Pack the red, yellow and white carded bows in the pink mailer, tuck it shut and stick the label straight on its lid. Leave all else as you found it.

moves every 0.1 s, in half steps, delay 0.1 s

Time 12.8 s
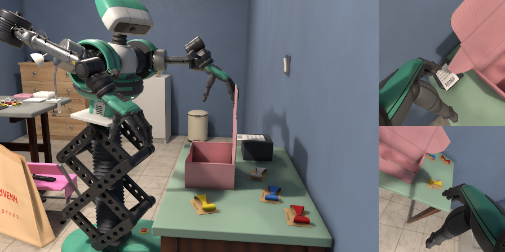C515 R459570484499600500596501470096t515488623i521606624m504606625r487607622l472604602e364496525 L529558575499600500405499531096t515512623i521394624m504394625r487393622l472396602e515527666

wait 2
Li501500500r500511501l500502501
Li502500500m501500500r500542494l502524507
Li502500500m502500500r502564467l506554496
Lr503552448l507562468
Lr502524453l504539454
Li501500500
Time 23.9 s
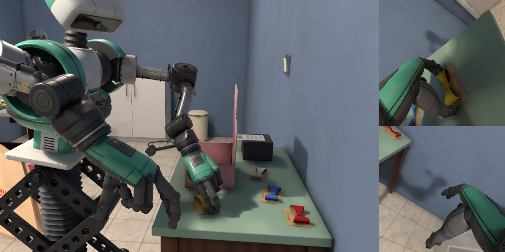C515 R479570376499600500600501491096t515488623i524605624m506606625r490540566l479539560e379495396 L513610470532594510470500595080t516500624i523405625m506405625r490460566l479461560e495537568

L499500502t499494500i500506500m500505500
Lt500499500i500506500m501500500
Li500502500
Lt500493501i500503501m500502500l500500499
L500496500t500488501i500504501m500505500r500499498l500500497
L499478502500498500500t500485501i500506501m500507500r500500497l501500497
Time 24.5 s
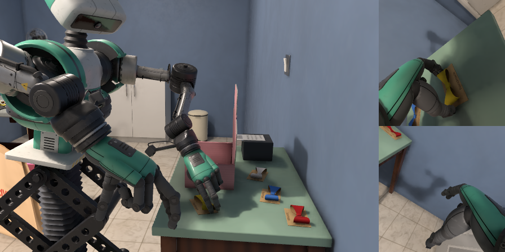C515 R479570376499600500600501491096t515488623i524605624m506606625r490540566l479539560e379495396 L513610470532594510470500595076t515497624i524408625m506405625r490460565l479461559e495537569

L500454504502494501500t501487500i500507500
L500432513502482501500i499508500r500500497l501499497
L498422526504468502500i498509501m500503500r500500497e503458508
L497426541504452502500i498510501m500501500e502460505
L497436553504442500500r500500497l500500498e501466503
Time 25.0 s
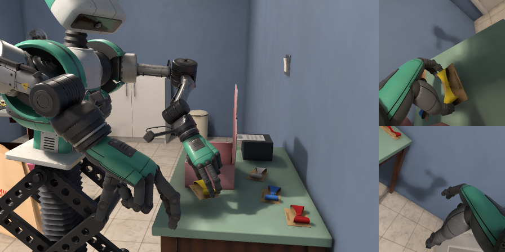C515 R479570376499600500600501491096t515488623i524605624m506606625r490540566l479539560e379495396 L513594476528594519449498586072t515495624i525407625m505410625r490460561l479460555e496529571

L497448566504434500500e500474504
L501456577503430499500e499480511
L505466590501430498500t502489500m501501500r500499498l500499498e497486523
L511474600499432497500e494492537
L518482600499438497500e492496546
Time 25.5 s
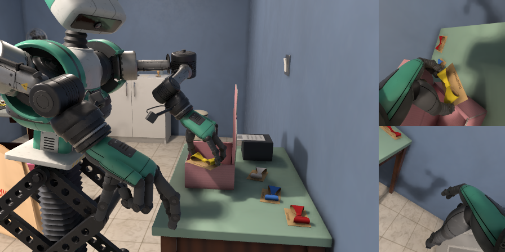C515 R479571376499600500600501491096t515488623i524605624m506606625r490540566l479539560e379495396 L513584495514594532412498547072t515495624i525407625m505410625r490459558l478459552e495524576

L524492589499446497500r500499498l500499499e491500538
L522506566501460498500e494506529
L517516545500472500500e495508518
L509514522500486500500i498510500r500498499
Lt501489500i498511500m501502500
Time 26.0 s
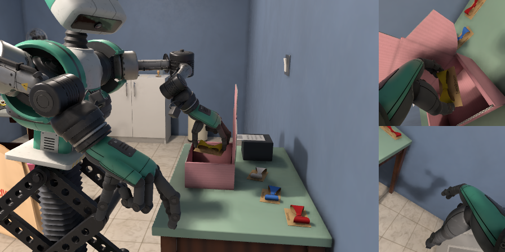C515 R479570376499600500600501491096t515488623i524605624m506606625r490540566l479539560e378495396 L517584513503594534401499511069t515494625i524408625m506410625r490458556l478458551e493525584

hold
Li498509501
hold
hold
hold
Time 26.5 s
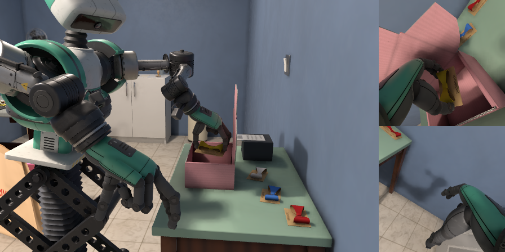C515 R479570376499600500600501491096t515488623i524605624m506606625r490540566l479539560e379495396 L517584513503594534401500511069t515493625i524407625m506412625r490457556l478458551e493525584

L498520499500498500500
L496542498501498498500
L496566498
L498578499
L500578500
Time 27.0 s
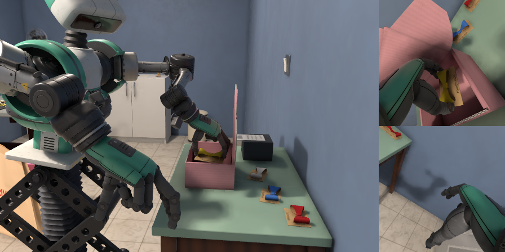C515 R479570376499600500600501491096t515488623i524605624m506606625r490540566l479539560e379495396 L517595512503594535400500510069t515493625i524407625m506412625r490457556l478458551e494532582

L500568500e500526491
L500550500
L500534500t501492500i498508500
L500518500t500497500i499503500
L500508500t500501500i500499500m500499500
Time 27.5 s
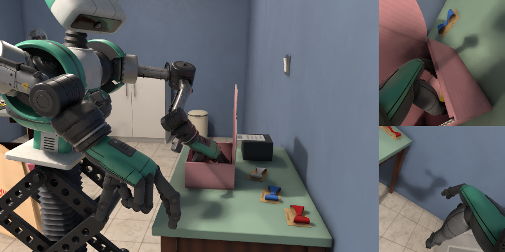C515 R479570376499600500600501491096t515488623i524605624m506606625r490540566l479539560e379495396 L517609513504594534400500510069t515494625i524407625m506412625r490457556l478458551e494537580

Li500499500m500498500
Lt500502500i500498500m500497500
Lt500503500i500498500m500497500
Lt500507500i500494501m501492500r500501501l500501501
Lt500510500i499492500m501489500r500501502l500500503
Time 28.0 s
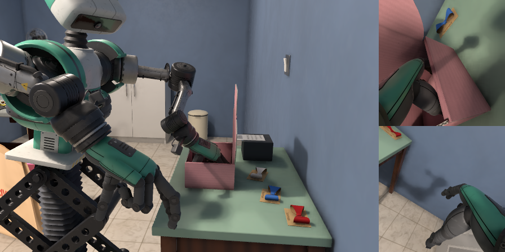C515 R479570376499600500600501491096t515488623i524605624m506606625r490540566l479539560e379495396 L517609512504594534400500510078t515498625i525401625m505408626r490457556l478458551e494537580

Li498494499m502489499r500502506l500501504
Li499499500m501496500r500501504l501503504
Li500503501m500501500r500502506l501502505
Li501499499r500501505
Li500501500
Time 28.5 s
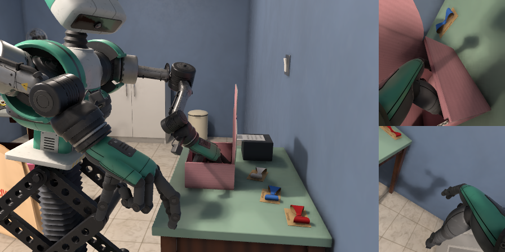C515 R479570376499600500600501491096t515488623i524605624m506606625r490540566l479539560e379495396 L517609512504594534400500510092t515506625i524398626m506400625r490459562l479461557e494537580

Li500500499l500500502
Li500498499r500500501
hold
L499496502
L499480502
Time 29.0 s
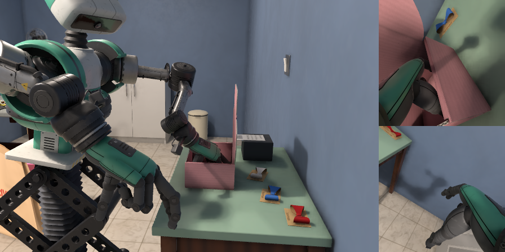C515 R479570376499600500600501491096t515488623i524605624m506606625r490540566l479539560e379495396 L517609513504594534401500510089t515506625i523403627m506401625r490460566l478461560e494537580

L500458500
L498432499
L499416502e501458512
L500418500e501456507
L498436499
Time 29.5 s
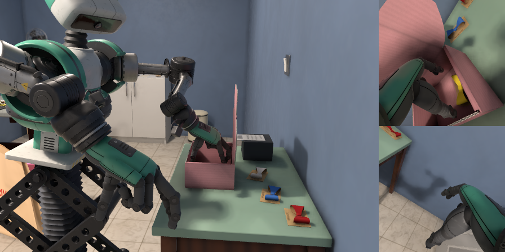C515 R479570376499600500600501491096t515488623i524605624m506606625r490540566l479539560e379495396 L517591512504594534401501510089t515506625i523403627m506401625r490460566l478461560e494529582

L498464499
hold
hold
hold
L500480500492500498500t500495500i500499499m500505500
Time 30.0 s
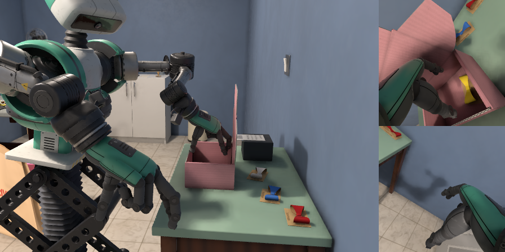C515 R479570376499600500600501491096t515488623i524605624m506606625r490540566l479539560e379495396 L517588512504594534401500510089t515506625i523403627m506401625r490460566l478461560e494527583

L503464499479498496500t500489500i500504499m500511500
L503472499457496491500t500489500i500504499m500511500
L503494499439494487500t500497500i500503498m500505500
L502512496433494486500t500497500i500506499m500503500e458538586
L501524494438496486500t500497500i500497500m500502500e455540574
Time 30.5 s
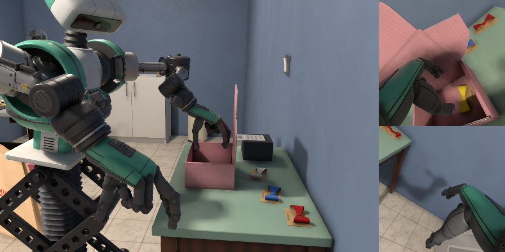C515 R479570376499600500600501491096t515488623i524605624m506606625r490540566l479539560e379496396 L518585510513599490401513502069t515495625i523410626m506412625r490460566l478461560e487531599

L499536488455498490500t500499500i501500500m500501500e469538542
L498540486478498495500t500501500
L499528488492500498500t500497500i500504500m500502500l501500499
Lt500499500i500500499m501500500l501500500
Li500503500m501500500
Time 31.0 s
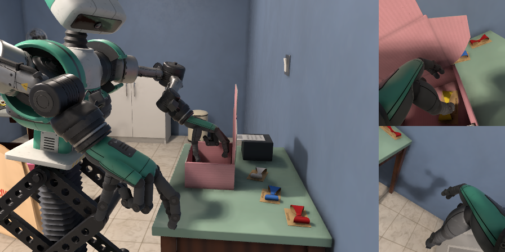C515 R480571376499600500600501491096t515488623i524605624m506606625r490540566l479539560e379495396 L518591507517595474401517499066t515493625i524410626m506414625r490460566l479461559e483538604

Li500499500m500500499
Li500503500m500499500
hold
L500510500
L499530497500498500500
L497544492
